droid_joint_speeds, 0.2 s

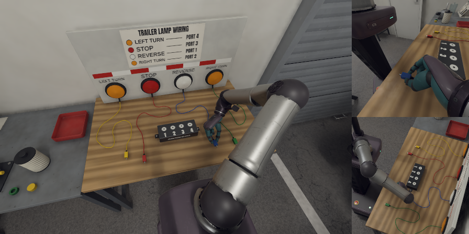R joints 50 64 34 84 -11 88 -97, 363 -143 53, -61 -7 -79, -11 99 0, 4, tips 16 34 124, 16 61 125, 7 45 63, -10 42 56, -22 42 51. Torso joints 680. Base. Camera 16 136 759, 60 -13 -79, -21 -98 0

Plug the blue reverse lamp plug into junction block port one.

[0.17, -0.57, 0.34, 0.46, 0.24, -0.46, -0.03, 1.00, 0.000, 0.000, 0.000, 0.000, 0.000, 0.000, 0.000, 0.000, 0.000, 0.000, 0.000, 0.000, 0.000, 0.000, 0.000, 0.000, 0.000, 0.000, 0.00]
